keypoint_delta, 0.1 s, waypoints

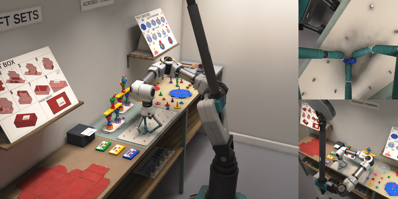R -8 1025 1779, 0 100 0, -95 0 31, 19, tips 0 -16 166, 14 8 166, -14 8 167. Camera 1002, 0 40 91, 100 0 0

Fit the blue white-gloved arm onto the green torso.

R499493500488500504513500496t500502499i497499498m504497498
